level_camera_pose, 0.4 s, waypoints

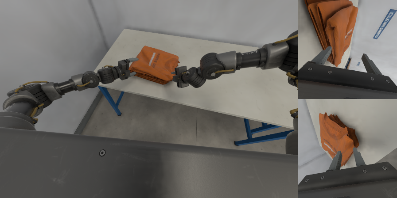R 160 508 460, -22 71 67, 23 71 -67, 36. L -91 494 534, 68 31 67, 22 -95 22, 95. Base. Head 5 60. Camera 644, 0 87 50, 100 0 0
R540627365478571567523571433036 L477623384568531567522405522095 B500500500 E500500

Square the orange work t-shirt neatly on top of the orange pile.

R521623372489584553561548437036
